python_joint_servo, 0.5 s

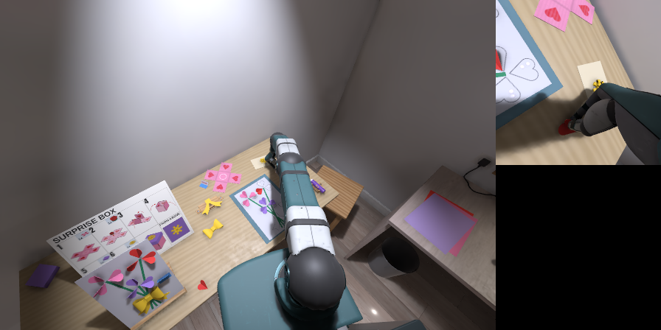R joints 17 95 31 45 -51, 676 -210 22, -37 -38 -85, 75 42 -51, 0, tips 15 39 125, 17 50 125, 6 44 69. Torso joints 818. Base. Camera 13 152 962, 61 -17 -78, -28 -96 0
arm.servo_j([0.302, 1.654, 0.535, 0.791, -0.898])
arm.gripper.move(0.000)
arm.move_thumb(0.015, 0.039, 0.125)
arm.move_index(0.017, 0.050, 0.125)
arm.move_middle(0.006, 0.044, 0.069)
torso.move(0.818)
base.move(0.000, 0.000, 0.000)

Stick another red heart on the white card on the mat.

arm.servo_j([0.279, 1.426, 0.887, 0.702, -1.192])
arm.move_thumb(0.016, 0.048, 0.122)
arm.move_index(0.018, 0.046, 0.123)
arm.move_middle(0.006, 0.044, 0.065)
